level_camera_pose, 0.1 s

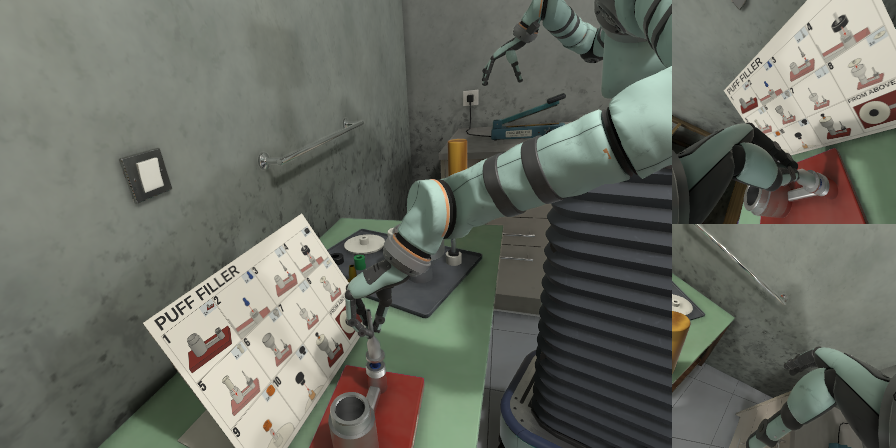R 478 91 1164, 0 100 0, -74 0 68, 81, tips 13 -10 103, 18 89 104, 3 90 105. L 5 352 449, -3 100 1, 100 3 8, 0, tips 13 -33 105, 18 -42 105, 3 -44 106. Base. Camera 489, -5 38 92, 99 13 0
R619523541500600500426500568081t500500500i500500500m500500500 L501588362497600501600503508000t500500500i500500500m500500500 B500500500

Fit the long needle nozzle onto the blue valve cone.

L501589362498600500600502508000t500495498i500503499m500503498
